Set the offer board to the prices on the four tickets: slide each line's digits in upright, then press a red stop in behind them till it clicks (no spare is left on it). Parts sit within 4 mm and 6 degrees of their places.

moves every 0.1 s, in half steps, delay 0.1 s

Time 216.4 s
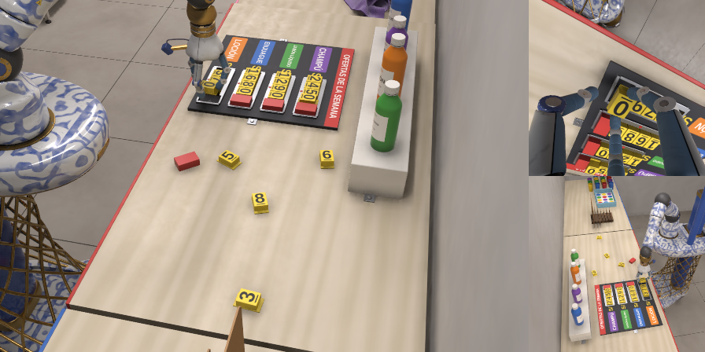C542 R461719574500600500528500596047t500461647i525511649m474512649e420597536

R500504500500500500500
hold
hold
hold
R501506497500498500500
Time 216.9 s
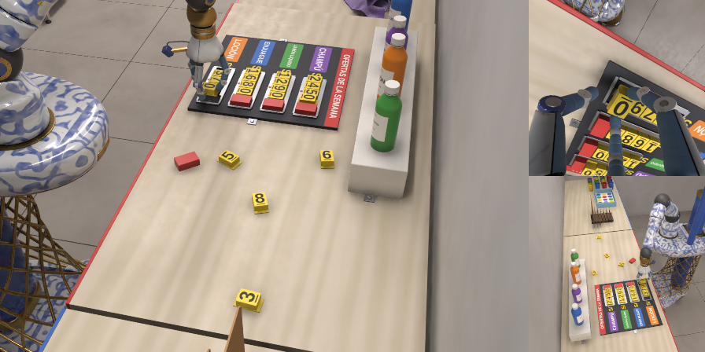C542 R461720574500600500527500596047t500461647i525511649m474512649e421598536

R503512497
R504518498500498500500
R502520499
R500520500
R498516501
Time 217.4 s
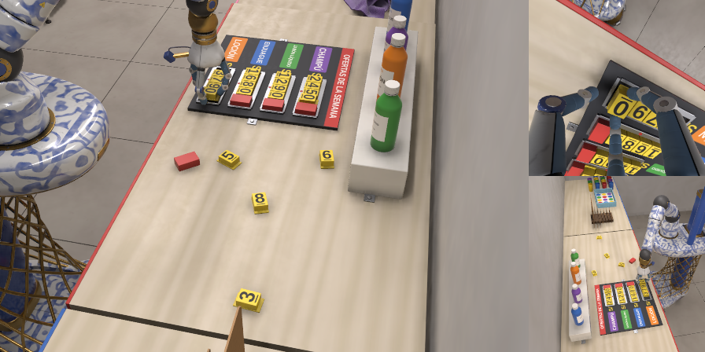C542 R462724574500600500526500597047t500461647i525511649m474512649e423600537

R498510501
R500506500
hold
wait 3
R500502500
R502502506
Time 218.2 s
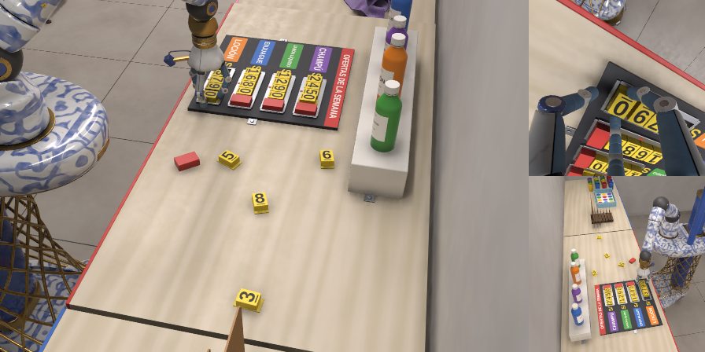C542 R462726574500600500526500597047t500461647i526511649m474512649e423601538

R504500514
R506500526
R507502534
R507500532
R507502527m511503498
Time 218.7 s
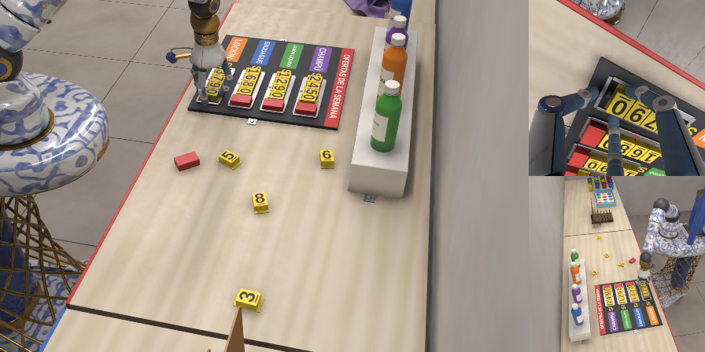C542 R463726580500600500526500597046t500461647i526508649m474509649e424604541

R504502516
R502502510m511501498
Ri488500497
hold
hold
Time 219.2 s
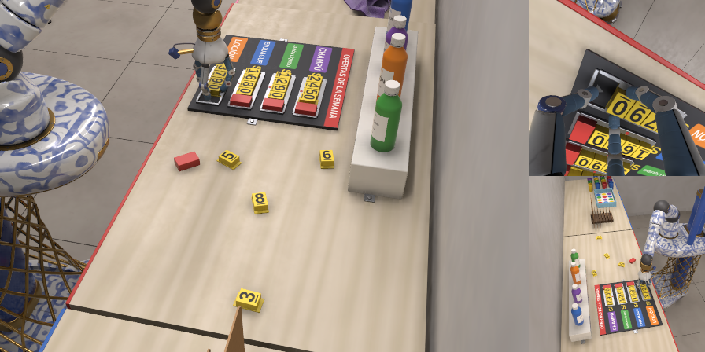C542 R464726583500600500526500597046t500461647i526509649m474510649e424605542

R501500502i494500499m506500499
Ri499500500m500499500
R500498500t500499500i501500500m499500500
R499494498t500498500i501501500m499501500
R499480498t500497500i502502500m498502500
R499466492500498500500t500496500i502502499
